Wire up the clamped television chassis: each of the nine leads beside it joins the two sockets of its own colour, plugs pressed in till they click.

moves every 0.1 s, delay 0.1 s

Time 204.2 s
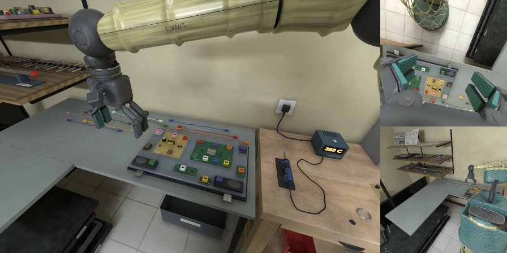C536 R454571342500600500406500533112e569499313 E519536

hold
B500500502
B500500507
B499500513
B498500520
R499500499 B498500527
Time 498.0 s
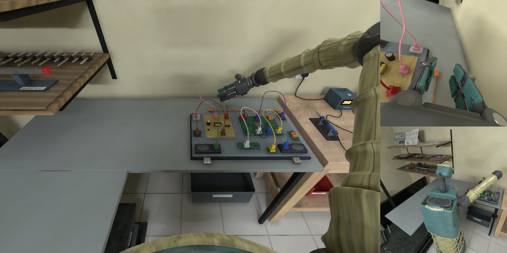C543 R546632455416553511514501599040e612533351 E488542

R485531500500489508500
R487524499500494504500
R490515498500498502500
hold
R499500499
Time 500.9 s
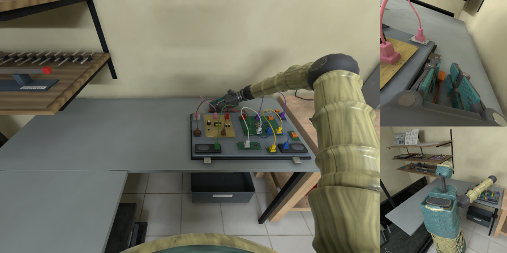C543 R536652455409542496496501600024e602555362 E488542

hold
R500500499500500500490
R500500499500500500490
R499500499500500499480
hold
R499500500500500500500
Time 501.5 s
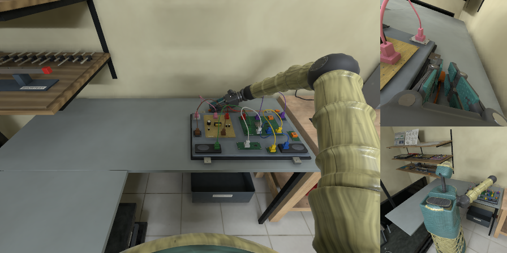C543 R536652455409542496496501600015e602555362 E488542

hold
hold
R498485499
R497468498500499499500
R502453495501495495500
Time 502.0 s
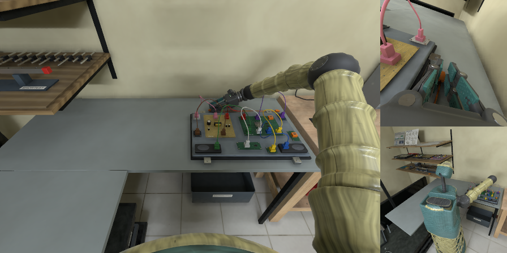C543 R536650455409542496496501600015e603553362 E488542

R508446491501491491500
R517444488501489488500
R523443486501487486500
R525443484502485485500
R525443483504483484500
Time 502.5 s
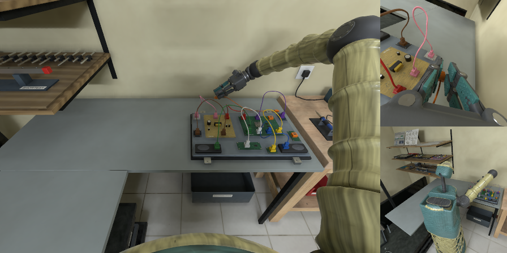C543 R543622450419556484481501598015e600530355 E488542

R526446481505482484500
R530449479506482483500
R537454476507481482500
R542461472509480482500
R547470469510480483500
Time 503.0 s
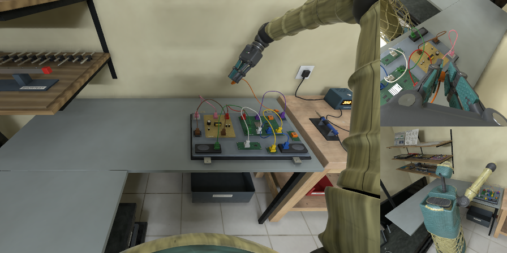C543 R559594440447580470451500587015e594506344 E488542

R551480467511480484500
R554489465513480484500
R555496465514480485500e517466454
R555499465514481486500e522471452
R554501466514481488500
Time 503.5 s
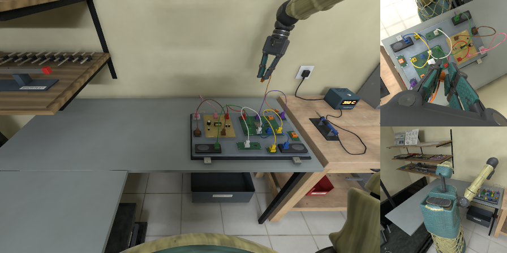C543 R587585422483596479423501564015e600485322 E488542

R554503466515481489500
R554506466515483491500
R551510465515484492500e533490446
R547517467515484493500e519489453
R538531470514485495500e491483472
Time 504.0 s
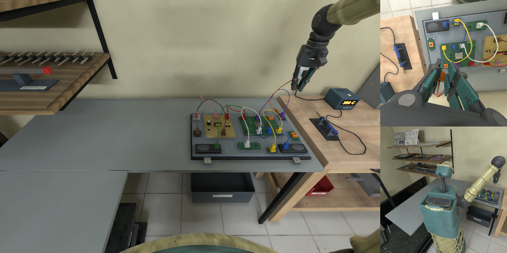C543 R616588403503600505407501536015e616475293 E488542

R527542473513485495500e480484489
R516551477513486496500e494496499
R509556481513488497500e511509506
R507559487511489498500
R504557492509490499500
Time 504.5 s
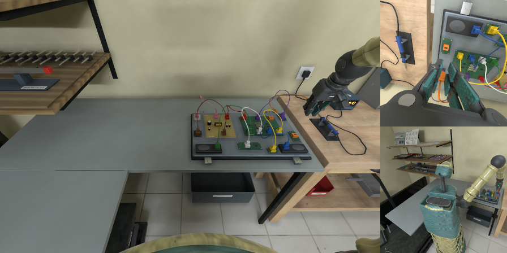C543 R630611390506595532401502510015e616472287 E488542

R500548496506494500500
R498537498
R498529498
R499522500500499499500
R500513500
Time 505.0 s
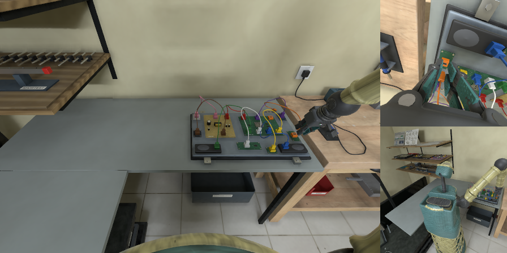C543 R630636387503591541400502501015e620481299 E488542

R499504500500500500500
hold
R499498499
hold
hold
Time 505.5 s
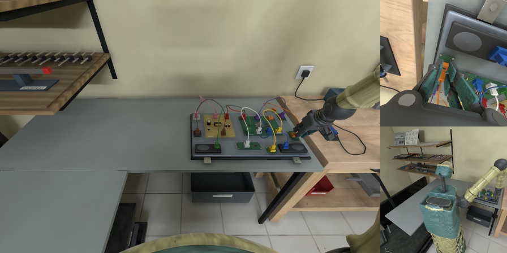C543 R630639387503591541400503500015e620482303 E488542

hold
hold
hold
hold
hold
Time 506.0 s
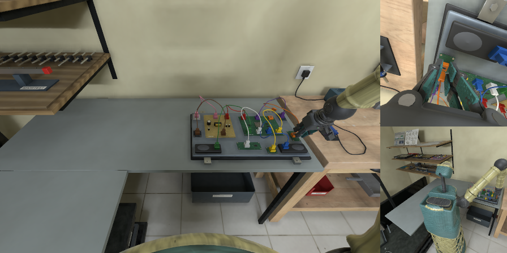C543 R630639387503591541400503500015e620483303 E488542

hold
hold
hold
hold
R499500499
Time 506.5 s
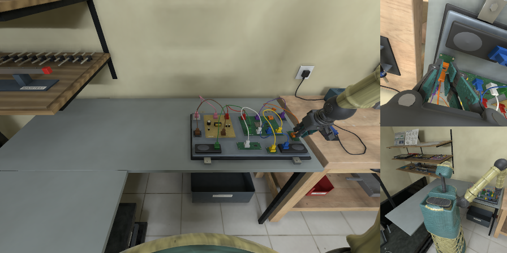C543 R630639387503591541400503500015e620483303 E488542

R499502499
R499504499501500499500
R499505500
R499505500
R500505500
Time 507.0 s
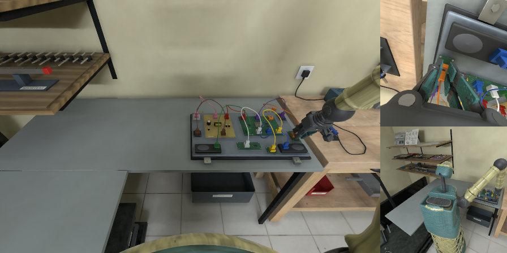C543 R630641387503591541400504500015e618483305 E488542

R500505500
R500505500
R499506500
R500508500
R500510500
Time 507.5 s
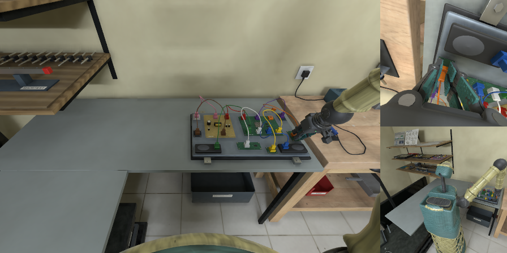C543 R630643387504590543400504500015e618484307 E488542

R500512500
R500512500
R500500501500500500500
R500500500498500500500
hold
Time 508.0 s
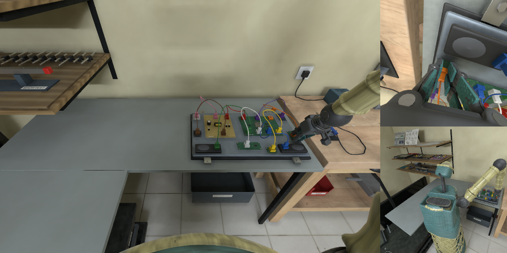C543 R630644387504590544400504501015e617484308 E488542

hold
hold
hold
R499500500499500500500
hold
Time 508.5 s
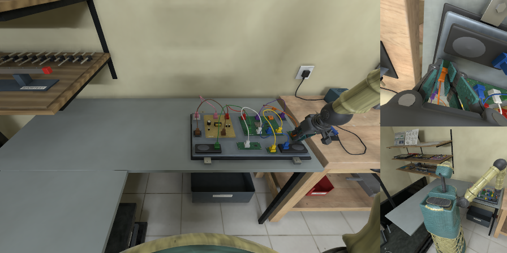C543 R630644387504590542400504500015e618484308 E488542

R499501500499500500500
hold
hold
hold
R500500500500500500500
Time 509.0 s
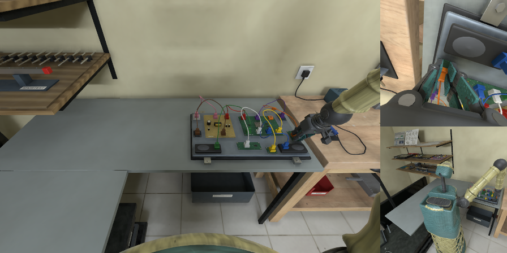C543 R630644387503591542400504501015e618485308 E488542

hold
hold
hold
R499500500500500500510
R499500500500500500508
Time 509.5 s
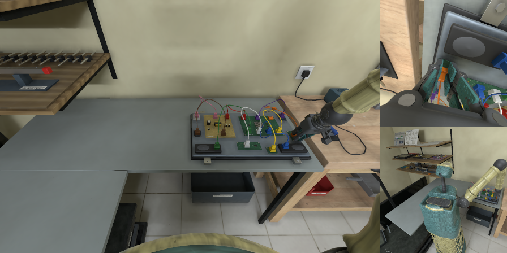C543 R630644387503591542400503500015e618485307 E488542

hold
hold
R500494497497500500500
R500482491491500500500
R500472486485501500500
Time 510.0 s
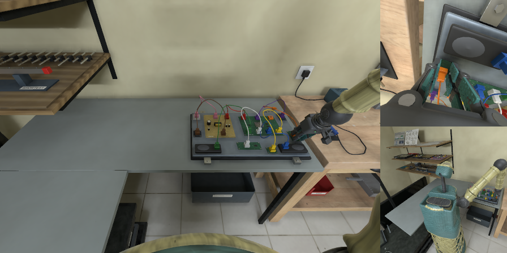C543 R630643387503592540400503500023e619484306 E488542

R500468484478501500500e496487483
R499466483474501500500
R498463482472501500500
R499456484476500501500
R500445493486499501500e479483490
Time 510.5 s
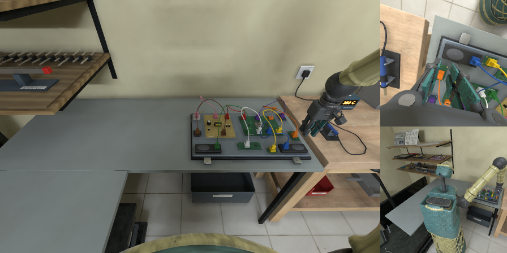C543 R630626378503600502400503501023e616478298 E488542

R500440506494494500517e467478491
R499442521498485500500e467482499
R499452537499477500500e485495506
R501472550499472500500e506512518
R504490557499471501500
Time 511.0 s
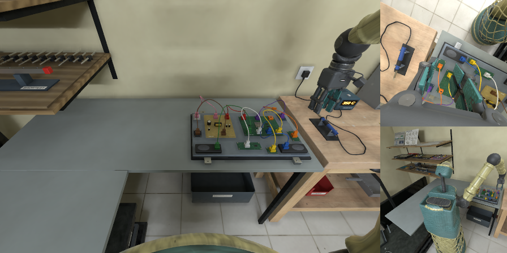C543 R631596386504599490402502479040e605470296 E488542

R503502560500470501500
R500507558500470500500
R499509557500471499500
R499512557500471499500
R499518559499470498500
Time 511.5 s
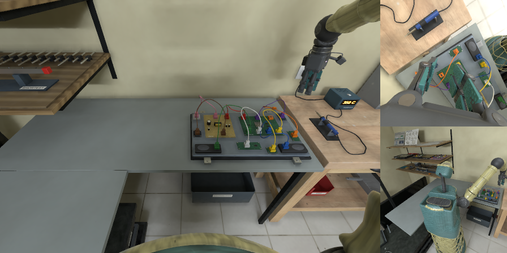C543 R632596417509599491428500431040e612485315 E488542

R499526559498471496500
R498534555498474495500
R497542548499479494500
R497550539499488494500
R498556532499495494500
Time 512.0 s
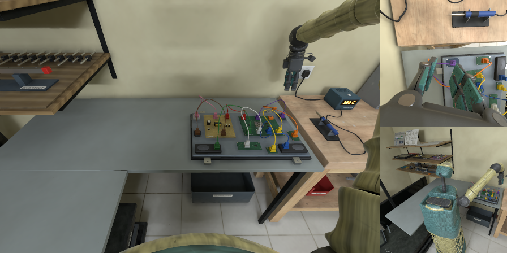C543 R631611446519598493469499405040e607508340 E488542

R499558526499498495500
R501554518500499496500e490542526
R504545509501500496500e495532517
R507535502501500497500
R506526499
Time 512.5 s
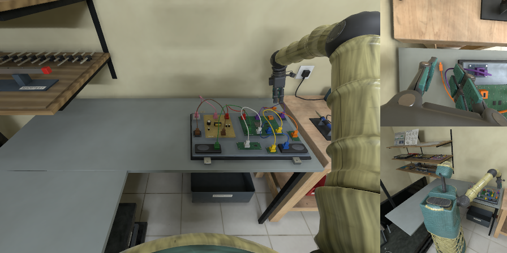C543 R632640458527596491474498404040e599532356 E488542

R505519498
R502509499500500500500
R500502499
hold
hold
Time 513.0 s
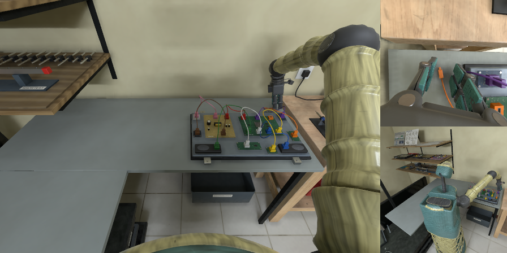C543 R634649458528595491474498404040e599537359 E488542

hold
hold
R499499501500494500500
R499499501500487500500
R500499501500485500500
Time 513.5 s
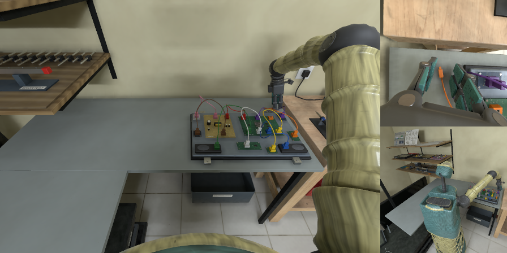C543 R634648459529596492480498402040e600537358 E488542

R500499501500485500500
R500499501501485500500
R500499501501485500500
R500499501500486500500
R500499501500487500500
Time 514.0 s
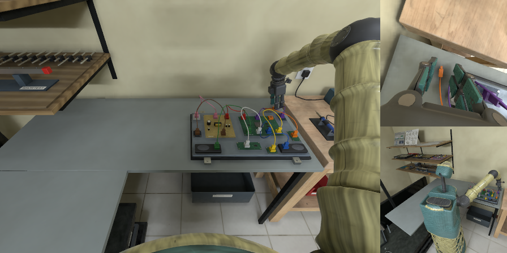C543 R634648460529596501509499400040e603533356 E488542

R500499501500492500500
R499499500
hold
hold
hold
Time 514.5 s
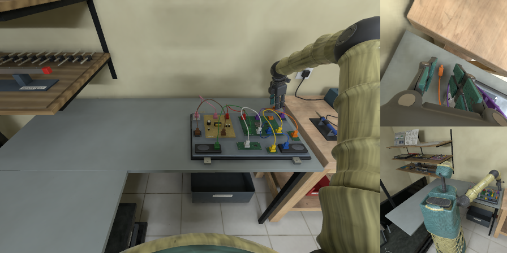C543 R634649460529596504518499402040e605532354 E488542

hold
R501500501500498500500
R503501502500496499500
R504502503501495499500
R503502503501495500490
